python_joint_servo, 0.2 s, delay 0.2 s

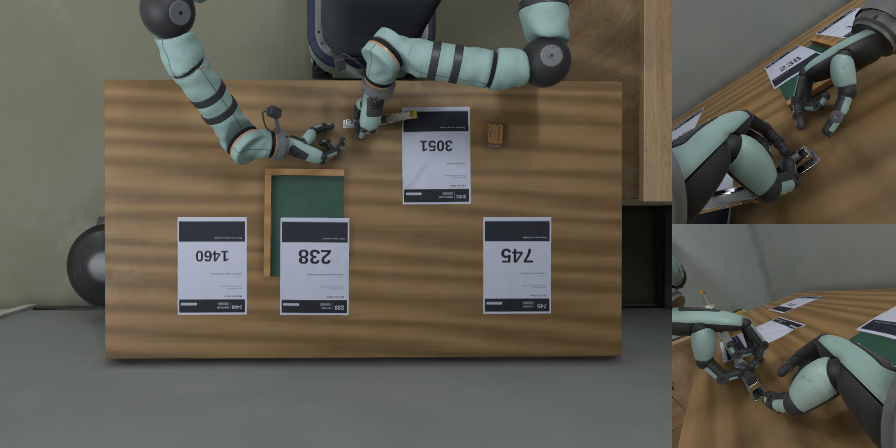R joints 112 65 -127 90 11 56 110, 525 -126 23, -55 67 -50, 77 63 0, 13, tips 13 21 104, 13 58 105, 5 37 62. L joints 103 31 -78 109 81 -102 147, 501 -80 21, 3 -25 -97, -99 -11 0, 1, tips 15 -28 90, 16 -46 91, 5 -38 54. Torso joints 139. Base. Camera 707 -149 1313, 1 2 -100, 0 100 2
right.servo_j([1.957, 1.137, -2.211, 1.577, 0.200, 0.982, 1.914])
right.gripper.move(0.013)
right.move_thumb(0.013, 0.021, 0.104)
right.move_index(0.013, 0.058, 0.105)
right.move_middle(0.005, 0.037, 0.062)
left.servo_j([1.791, 0.532, -1.367, 1.907, 1.407, -1.786, 2.566])
left.gripper.move(0.001)
left.move_thumb(0.015, -0.028, 0.090)
left.move_index(0.016, -0.046, 0.091)
left.move_middle(0.005, -0.038, 0.054)
torso.move(0.139)
base.move(0.000, 0.000, 0.000)

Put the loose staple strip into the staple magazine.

right.gripper.move(0.014)
left.servo_j([1.787, 0.531, -1.369, 1.904, 1.399, -1.782, 2.563])
left.gripper.move(0.000)
left.move_thumb(0.015, -0.030, 0.088)
left.move_index(0.017, -0.043, 0.089)
left.move_middle(0.005, -0.037, 0.055)
